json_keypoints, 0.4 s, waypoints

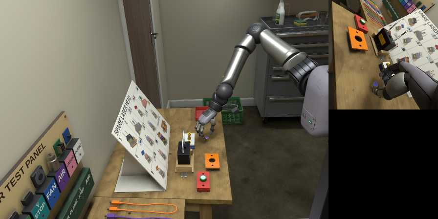R 442 -198 42, 0 0 -100, 92 40 0, 28, tips 13 19 104, 18 60 105, 3 60 105, -11 60 102. Base. Camera 586 770 734, 3 -87 -49, -100 2 -10
{"arm": {"points": [441.3, -198.1, 162.1, 419.6, -207.8, 42.0, 463.6, -188.7, 42.1], "thumb": [12.6, 19.2, 104.2], "index": [18.0, 59.9, 105.2], "middle": [3.2, 59.6, 105.4], "ring": [-10.6, 59.7, 102.0]}, "base": [0.0, 0.0, 0.000]}

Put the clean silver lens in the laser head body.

{"arm": {"points": [440.7, -200.9, 143.1, 419.2, -210.4, 23.0, 462.9, -191.5, 23.1], "thumb": [12.7, 19.0, 104.2], "index": [18.0, 60.2, 105.2], "middle": [3.2, 59.7, 104.7], "ring": [-10.5, 59.8, 102.0]}, "base": [0.1, -0.1, 0.000]}
